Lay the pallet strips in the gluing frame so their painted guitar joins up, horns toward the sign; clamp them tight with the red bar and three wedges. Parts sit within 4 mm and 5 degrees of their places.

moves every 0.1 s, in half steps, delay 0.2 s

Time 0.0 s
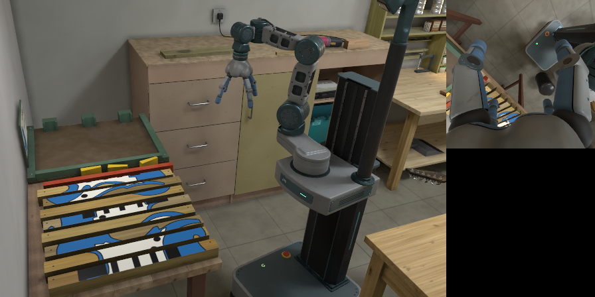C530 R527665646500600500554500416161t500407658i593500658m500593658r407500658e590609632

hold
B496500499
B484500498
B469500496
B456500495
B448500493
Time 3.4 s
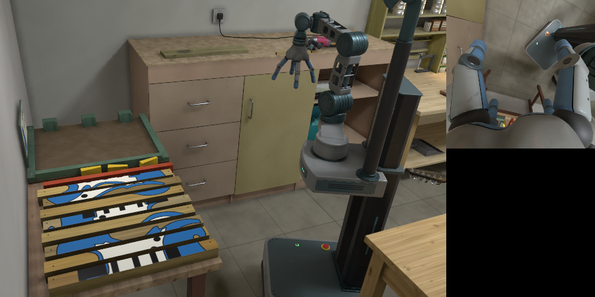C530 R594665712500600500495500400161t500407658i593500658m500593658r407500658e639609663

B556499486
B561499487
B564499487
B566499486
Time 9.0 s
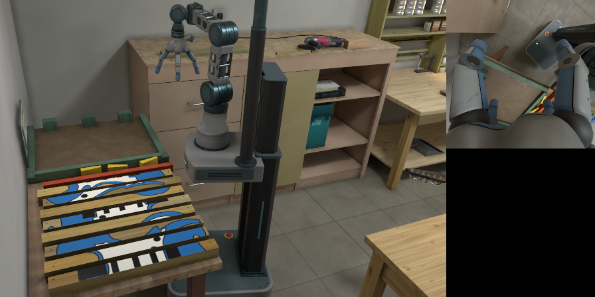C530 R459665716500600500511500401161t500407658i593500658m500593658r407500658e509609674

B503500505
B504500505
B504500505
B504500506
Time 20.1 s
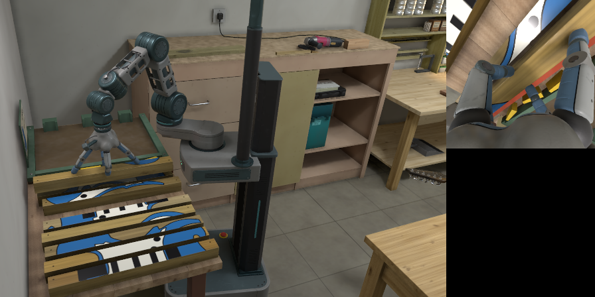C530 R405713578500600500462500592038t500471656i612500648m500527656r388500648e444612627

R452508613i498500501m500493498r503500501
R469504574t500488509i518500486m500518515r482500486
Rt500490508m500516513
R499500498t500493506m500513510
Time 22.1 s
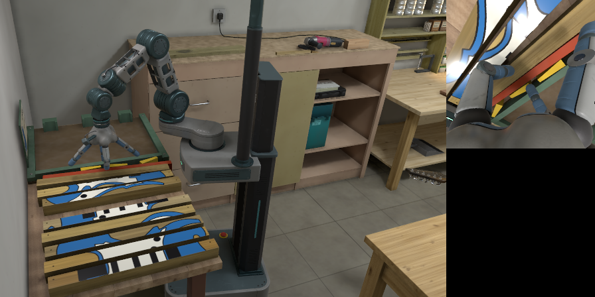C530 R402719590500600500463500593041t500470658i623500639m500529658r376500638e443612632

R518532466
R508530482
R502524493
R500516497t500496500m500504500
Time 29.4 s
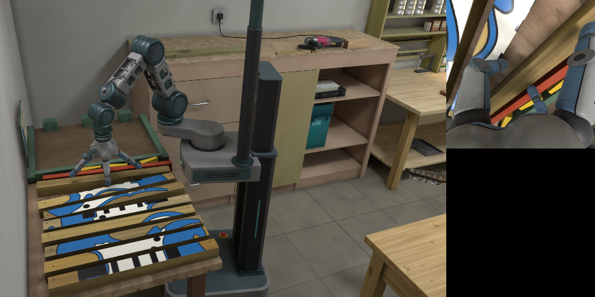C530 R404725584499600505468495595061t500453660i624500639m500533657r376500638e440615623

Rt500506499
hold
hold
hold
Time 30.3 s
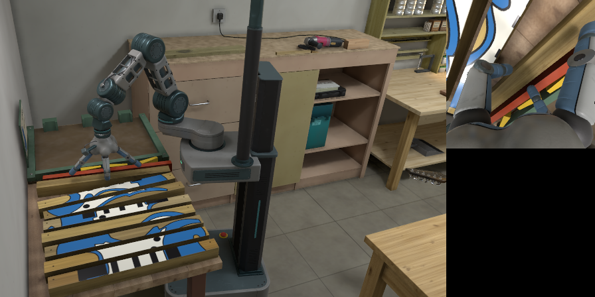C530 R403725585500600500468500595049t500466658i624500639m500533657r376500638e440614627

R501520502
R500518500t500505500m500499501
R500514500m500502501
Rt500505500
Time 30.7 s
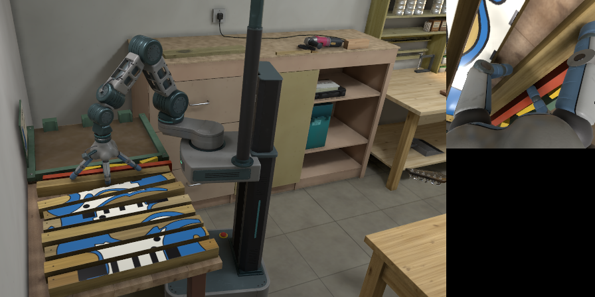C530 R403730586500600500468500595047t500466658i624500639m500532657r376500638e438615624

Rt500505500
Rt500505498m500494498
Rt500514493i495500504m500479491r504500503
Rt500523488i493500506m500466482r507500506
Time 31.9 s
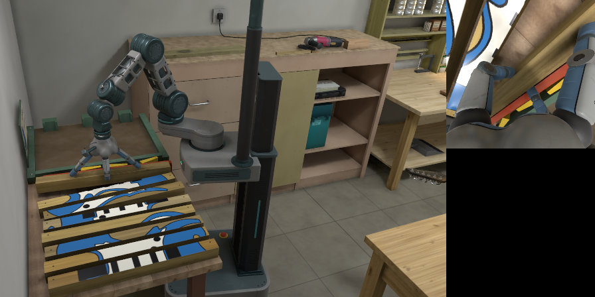C530 R403724586500600500468500595037t500473656i622500640m500529657r378500640e440614627

R471476565500498500500
R461492589
R455500610500498500500
R450500617500496500500
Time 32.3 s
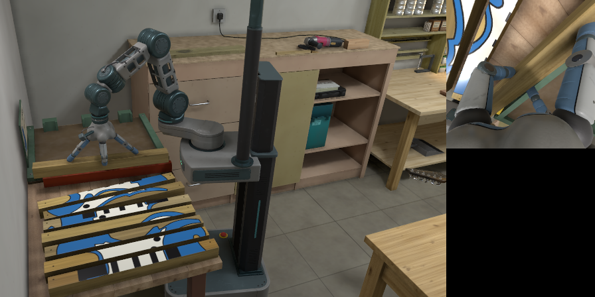C530 R399713593500600500467500595037t500473656i622500640m500529657r378500640e445611635

R449500618e492506552
R449502618501498502500e488510550
R450502620501498502500
R450500617501496502500
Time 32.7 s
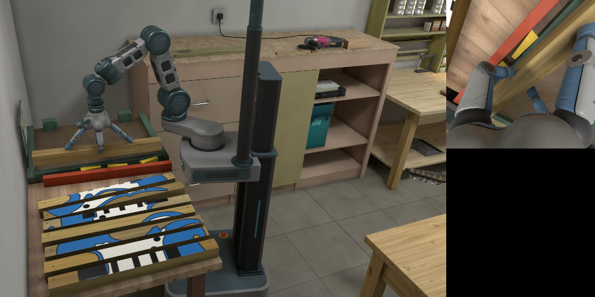C530 R389714616500600499465501594037t500473656i622500640m500529657r378500640e444611646

R452500610
R456500602501498502500
R467498578
R479498550
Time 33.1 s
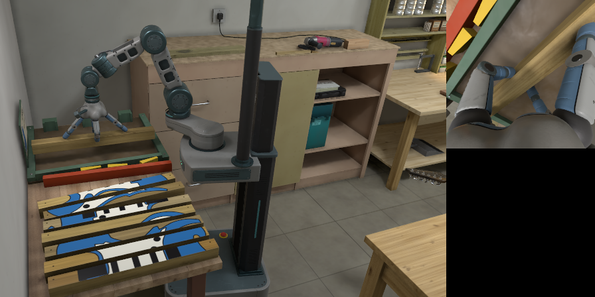C530 R379715641500600500463500593037t500473656i622500640m500529657r378500640e440613655

R491496521
R497496505500500500500
hold
Rt500523489i493500505m500462477
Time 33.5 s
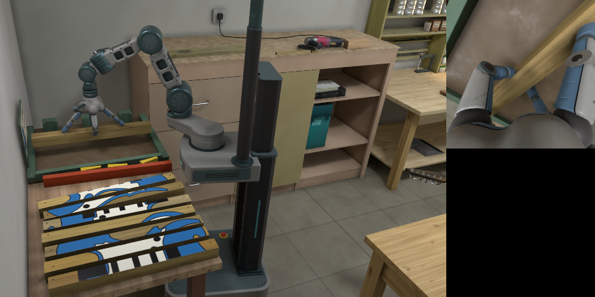C530 R374715653500600500462500593037t500473656i621500641m500529657r379500640e437615659

hold
hold
hold
R493506514500500503500t500523488i493500505r507500505
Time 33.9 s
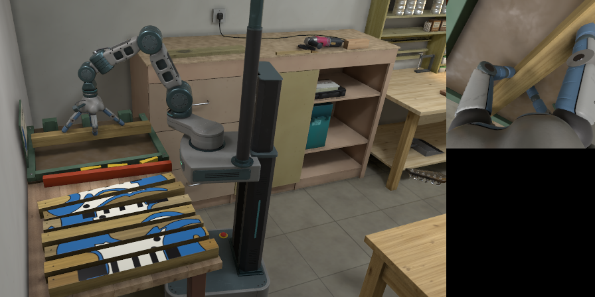C530 R374715653500600500462500593037t500473657i620500641m500529656r379500640e437615659

R488516529498498504500
R483524541498500504500
R482526540497500505500
R488524526
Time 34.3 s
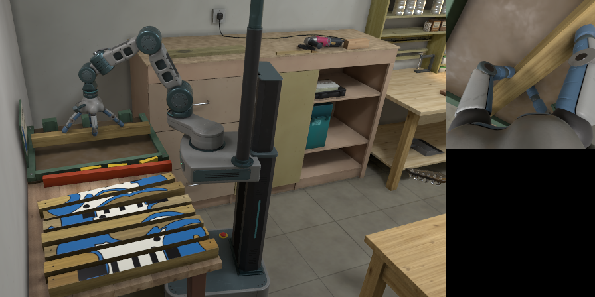C530 R372718656498600499461500592037t500473657i619500642m500529656r379500641e436616661

R498518513i493500505r507500505
R508514506
R512512505
R511514504502500499500
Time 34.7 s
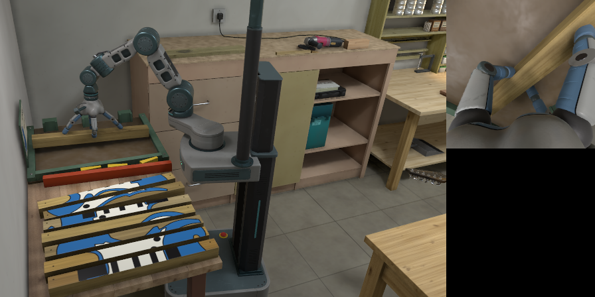C530 R370723661497600498462501592037t500473657i618500642m500529656r380500641e433618664

R504516502502500496500
R500518500503500495500i493500505m500462476r507500505
R499514498505500496500
R502506493510500502500
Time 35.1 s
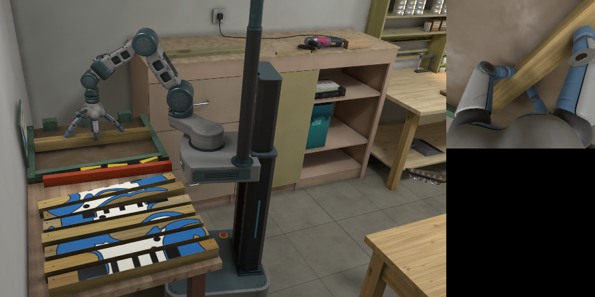C530 R372727662498600499462500592037t500473657i618500643m500529656r381500642e432619664

R504500489518500508500
R507500483528500510500
R509500479532500512500
R510500478533500514500
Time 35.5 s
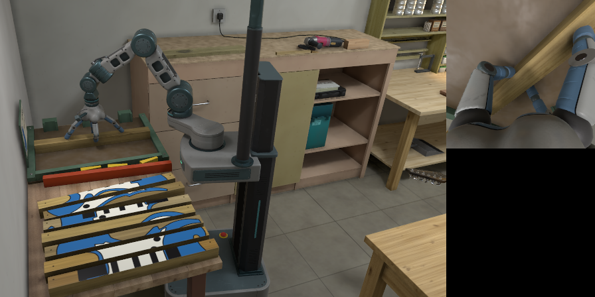C530 R372727661496600508462491592037t500473656i617500643m500529656r381500642e431619660

R509502479533500514500
R510502481533500514500
R510504481533498514500e493512440
R510504481535498512500e489516435
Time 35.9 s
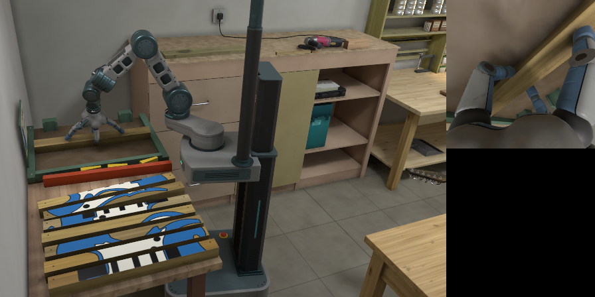C530 R373727659487594531465466587037t500473656i617500643m500529656r381500642e432617649

R508506482533500514500e482524431
R508506482533500514500
R508508482533500514500
R508508482535500512500
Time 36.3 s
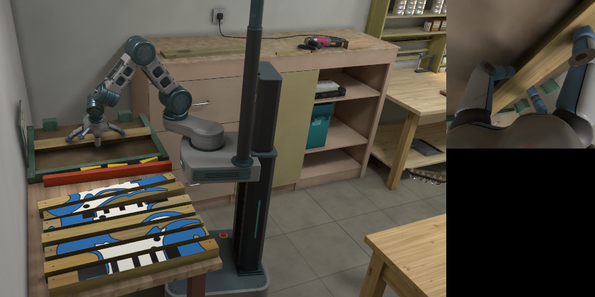C530 R374727656478582552469443576037t500473656i617500643m500529656r381500642e431620637

R507508483533500514500
R507506486529500512500
R505508488523500509500t500517492i495500504m500470483r505500504
R503506495515500505500t500506498i498500501m500489496r502500501
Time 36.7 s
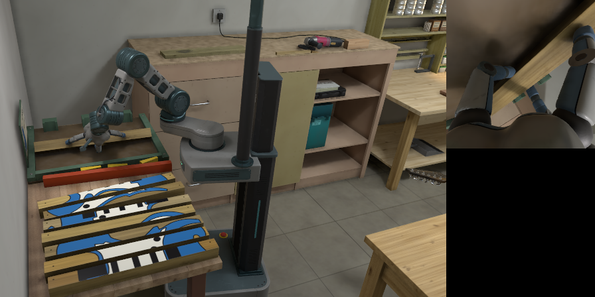C530 R375728653471566569475425561037t500473657i617500643m500529656r381500642e426627620

R502502499t500499500i499500500m500501500r501500500
Rt500497500i499500500m500503500r501500500
Rt500496500i500500501m500504500r500500501
Ri499500501r501500501
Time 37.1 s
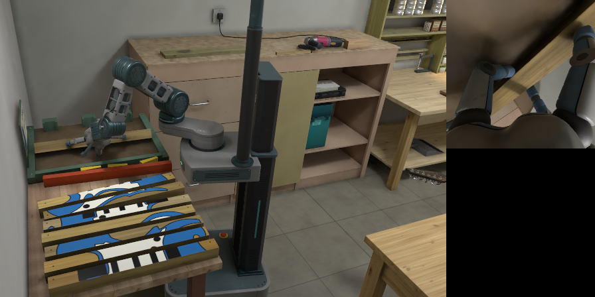C530 R375728652469558575478419554041t500471657i617500643m500531657r381500641e425632611

Ri499500501m500501500r501500501
hold
R500502500
R505502490
R508502482
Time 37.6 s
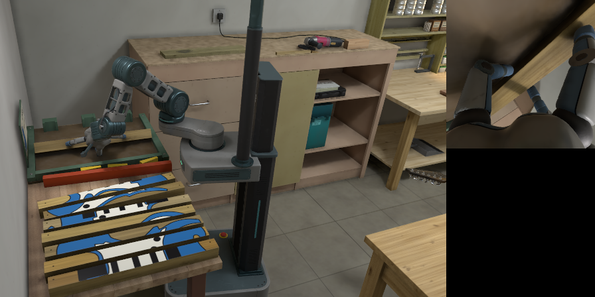C530 R376728652469558575478419554047t500468657i618500643m500534657r381500641e425632611

R510500475
R510498475
R509496479
R505490485t500499500i501500500r499500500
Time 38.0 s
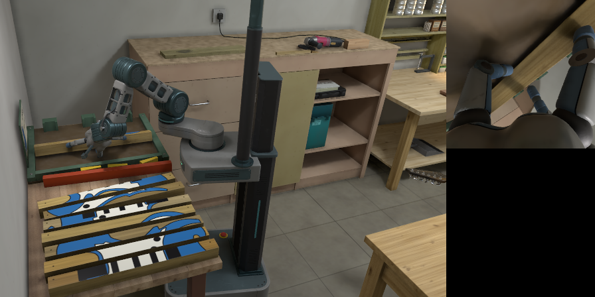C530 R377728649469558575477419554048t500467657i618500643m500534657r381500642e426632609

R505470490t500498500i503500498m500501500r497500498
R502450496497500500500i505500496m500502500r497500498
R498450504488500495500t500498500r497500497
R496464511474500488500t500499500i504500497m500500501r497500497
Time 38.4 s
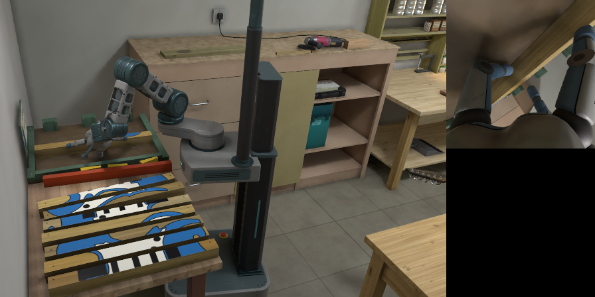C530 R378726645469558575478419554049t500466657i619500643m500534657r380500641e428630608

R495478515457500481500t500504499i501500499m500493498r499500500
R493488519445500476500t500500501i502500499m500499500r498500499
R490496522439500476500t500507498i498500502m500490497r502500502
R490500522438502474500t500499501i501500499m500502501r499500499
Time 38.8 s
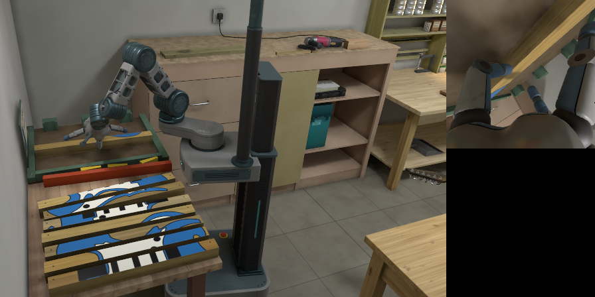C530 R378718646474573563472431567049t500466657i623500639m500534657r377500638e434619624

R490504522438500474500
R489504520439500476500t500497501
R492504518450500479500
R493504514464500486500
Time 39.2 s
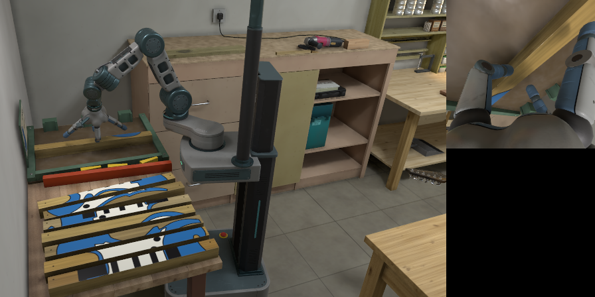C530 R377719649489596527463471588045t500467657i623500639m500531657r376500638e439614648

R497504505479500491500
R500502503
hold
hold
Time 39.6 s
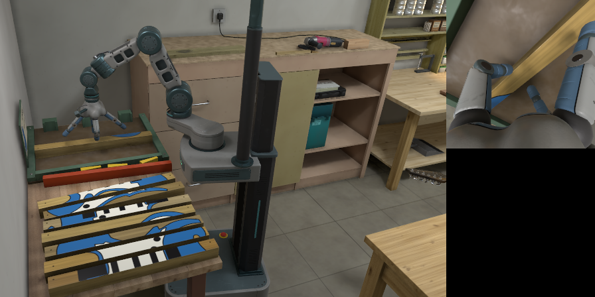C530 R376719651500600501461499592048t500466657i624500638m500533657r376500638e436615658

hold
hold
hold
R497516503
R492530507
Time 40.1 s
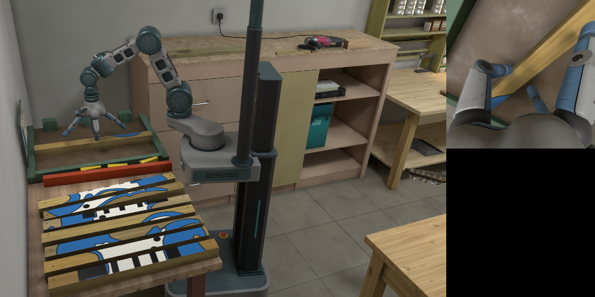C530 R376719651500600500462500592048t500466657i624500638m500533657r376500638e436615659

R494534505
R497528503
R501524502
R500522500
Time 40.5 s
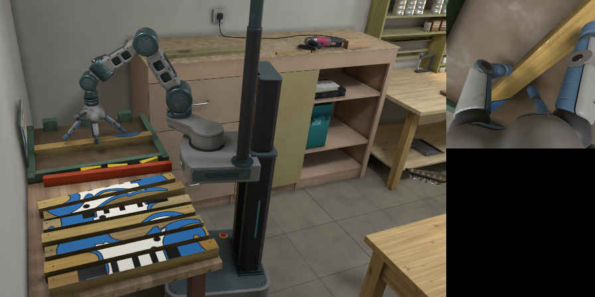C530 R375725652500600500461500592048t500466657i624500638m500533657r376500638e433617659

R500514500
hold
hold
Rt500505500m500495500
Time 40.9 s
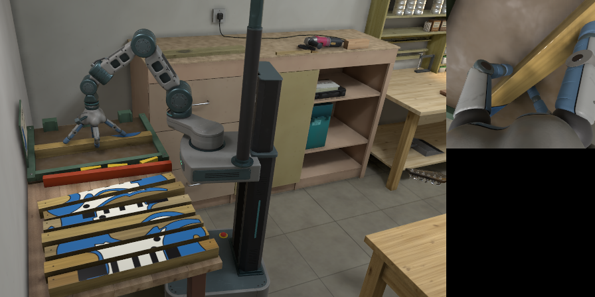C530 R375729652500600500462500592048t500466657i624500638m500533657r376500638e431618658

hold
Rt500505500
Rt500504499m500494498r501500501
Rt500514494i497500502m500478490r505500505
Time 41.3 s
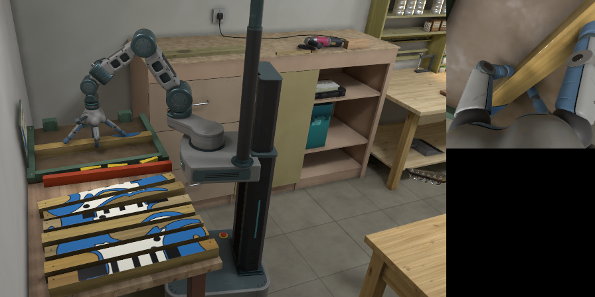C530 R375729652500600500462500592042t500470658i624500638m500531658r376500638e431618658

Rt500523488i494500505m500465480r507500506
Rt500525486i493500506m500461477
R502494493t500525487r507500506
R504490483i493500505
R511490467i493500505m500461477
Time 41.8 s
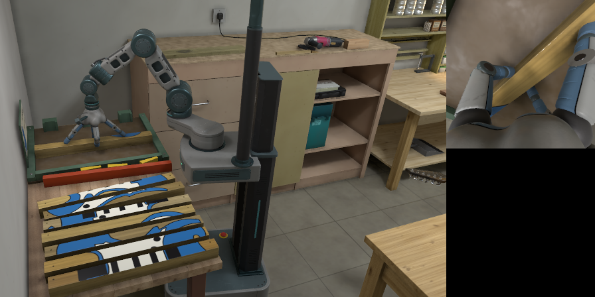C530 R375729652500600500462500592038t500472656i622500640m500529657r378500640e431618658

R519494452i493500505r507500506
R522492443r508500506e516494481
R524494442
R524494445
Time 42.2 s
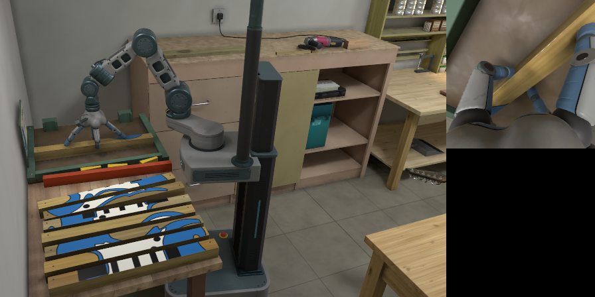C530 R378728645500600500462500592038t500472657i621500640m500529657r379500641e432617656

R522498443
R524498445
R524498445i493500505m500461476r507500505
R519502457
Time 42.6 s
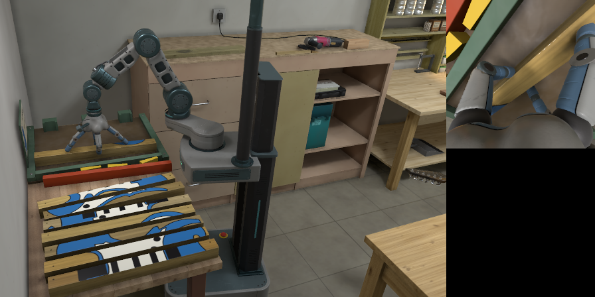C530 R382728633500600500462500593038t500472656i620500641m500529657r381500643e435616651

R512504474
R505502490i493500505
hold
hold
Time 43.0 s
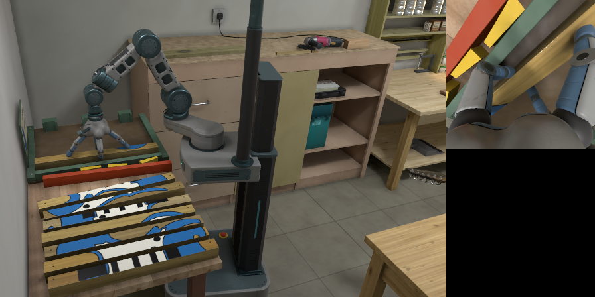C530 R386728626500600500461500592038t500472656i619500642m500529657r381500643e435615647

R502502499
hold
R500496500
hold
hold
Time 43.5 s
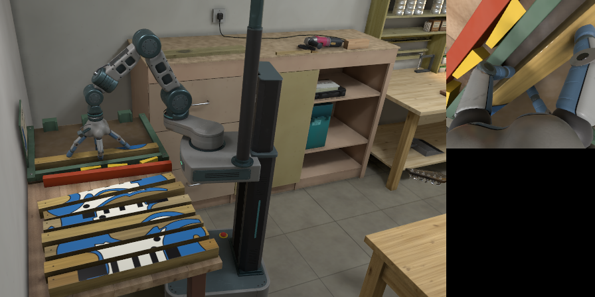C530 R386728625500600500461500592038t500472656i619500642m500529657r381500643e435615646

hold
R498500501500500500500t500515493i496500503m500474487r504500503
Rt500503499i499500500m500495498r501500501
Rt500498500i500500501m500502500r501500500
Rt500497500i500500501m500504500r501500500
Ri499500500
Ri501500499r501500501
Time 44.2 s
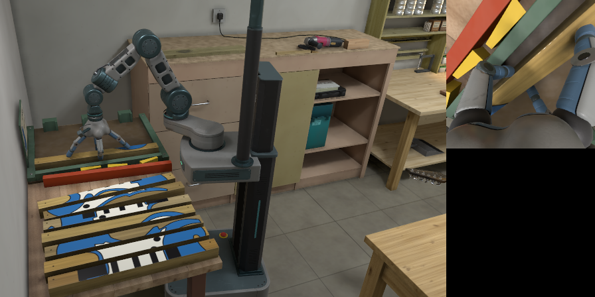C530 R386728625500600500461500592042t500470657i619500641m500531658r381500642e435615646

R501502502496500498500r499500500
R501500502489500496500i499500501
R501496502479500491500i498500501r501500501
R500494500471500488500r502500502
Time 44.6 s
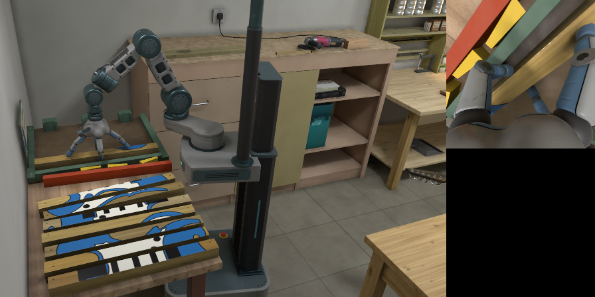C530 R386728625501600499462501592047t500468657i620500641m500534658r381500642e435615647

R502492493470500489500
R507490483474500491500i501500500r499500500
R512492471481500493500
R514496467490500495500m500495499
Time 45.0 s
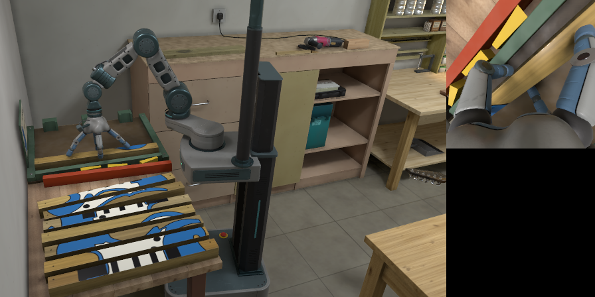C530 R386727625507598482462519591048t500468657i618500642m500535658r382500643e433616653

R514500470m500493498r499500499
R507500483499500498500m500492498r501500500
Rr501500500
Rm500492498r500500499
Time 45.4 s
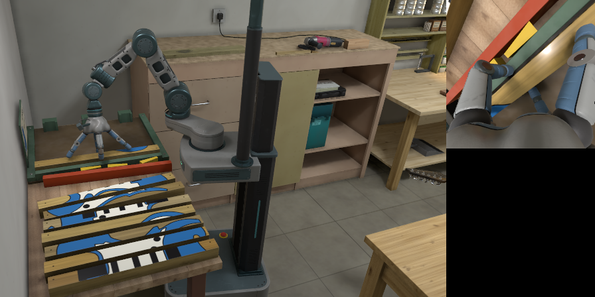C530 R388726619511596474463528589051t500468657i620500642m500538658r380500642e433617653

Rr499500499
Rm500492498
R498494504505500503500
R495484512514500507500m500492498
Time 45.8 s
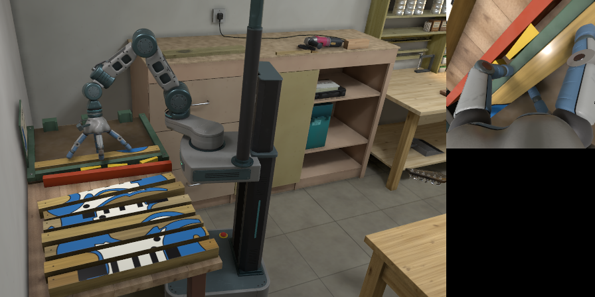C530 R389726618511596474464529589049t500468657i620500642m500536658r380500641e432617653

R496462511521500509500m500493498
R498442504519500507500m500498499
R506438489517500507500t500499501i502500498m500503501r498500499
R515448471512500505500i503500497m500505501r497500498
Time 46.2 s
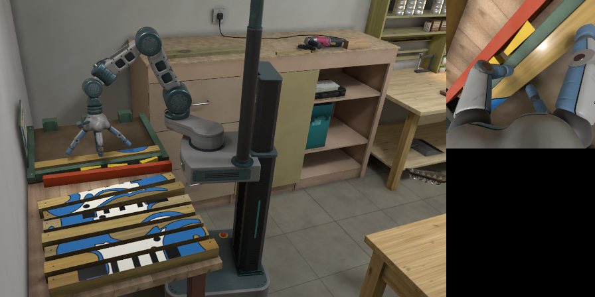C530 R388721620507598483462518591042t500468657i620500642m500529656r380500641e436615652

R527470442510500502500t500498500i503500497r497500498
R538488412507500502500t500499500i503500498r498500498
R548498390
R554500382504500502500
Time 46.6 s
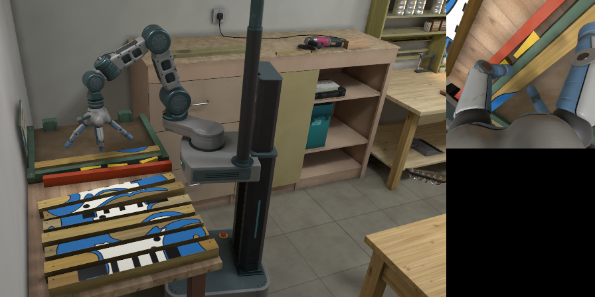C530 R392712612504600491462510592047t500467657i622500639m500533657r377500639e444611648

R557502379
R554502379503500500500
R554502379501500502500e495508436
R555502381501500502500
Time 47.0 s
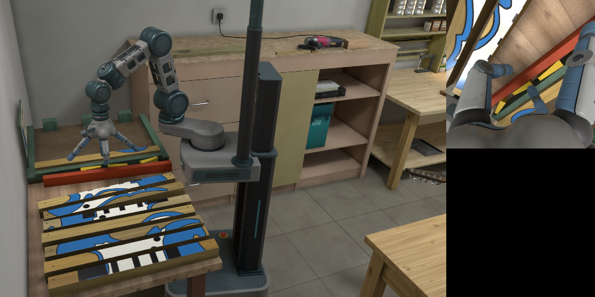C530 R403712588503600494462507592048t500466657i624500638m500533657r376500639e446611637

R557500382501498502500
R554500379503498500500
R554502379503500500500
R555502381501500502500
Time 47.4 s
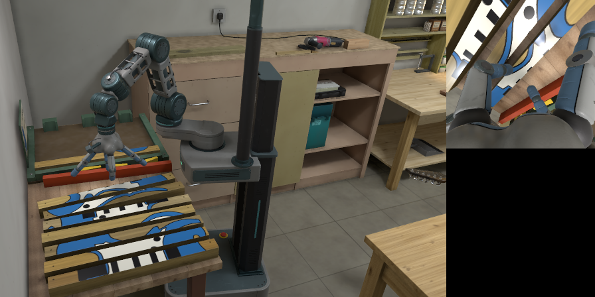C530 R414712563502600496462504592048t500466658i624500638m500533657r376500639e445612622

R555502381501500502500
R555502381501500502500
R555504381503500503500
R554508382
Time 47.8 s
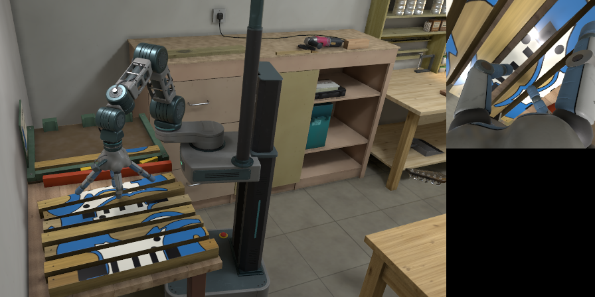C530 R425712537501600498462502592048t500466657i624500638m500533657r376500639e446616602

R550526390
R542546405500500500500e513550412
R532548430
R520536456
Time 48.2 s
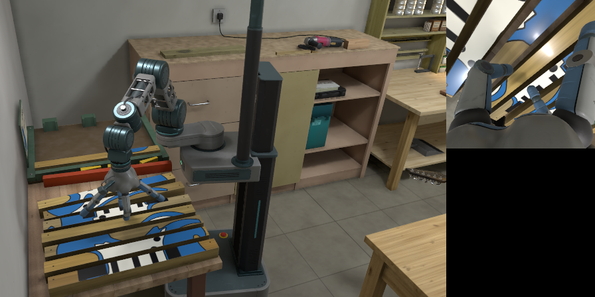C530 R436716514500600500462500593048t500466658i624500638m500533657r376500639e450622581

R509518479
R502506493
hold
hold
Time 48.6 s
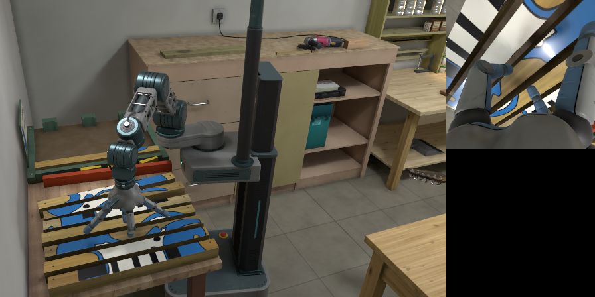C530 R440723505500600501462500593048t500466658i624500638m500533657r376500639e452629570

hold
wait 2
R501516502
R501530502
R501534502
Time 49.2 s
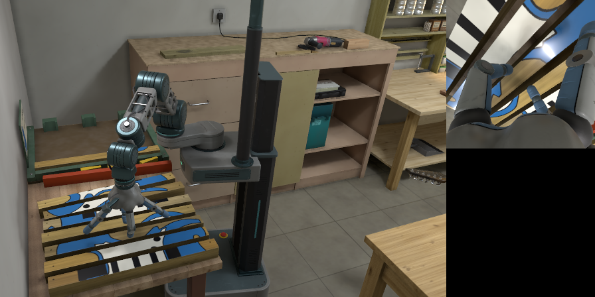C530 R440723505500600500462500593048t500466658i624500638m500533657r376500638e452629570

R501530502
R501526502
R500520500498498501500t500505500m500496500
R500516500t500499501m500497501
